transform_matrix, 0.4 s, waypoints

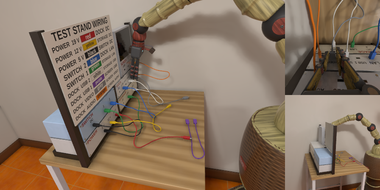R 699 -392 154, 24 -9 -97, 15 99 -5, 24. Base. Camera 515 573 549, 14 -87 -48, -99 -10 -10
matrix: -0.959 0.154 0.236 0.699 0.137 0.987 -0.086 -0.392 -0.246 -0.050 -0.968 0.154; gripper: 0.024
base: 0.000 0.000 0.000

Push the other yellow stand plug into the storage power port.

matrix: -0.957 0.172 0.232 0.692 0.155 0.984 -0.089 -0.390 -0.244 -0.049 -0.969 0.157
